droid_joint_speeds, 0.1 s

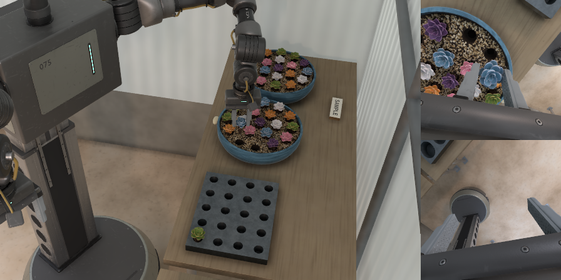R joints -29 142 36 97 -78 42 131, 482 -411 485, 0 0 -100, 0 -100 0, 110. L joints 99 66 -119 119 -70 -6 93, 397 435 153, 0 -1 -100, -73 -68 1, 35. Torso joints 821. Base. Camera 1128 -640 1289, -45 57 -69, 77 64 2

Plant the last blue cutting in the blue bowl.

[-0.06, -0.05, 0.02, 0.07, 0.06, -0.08, 0.08, 0.00, -0.32, -0.12, -0.18, -0.24, 0.42, -0.22, -0.17, 0.70, 0.038, 0.000, 0.000, 0.00]
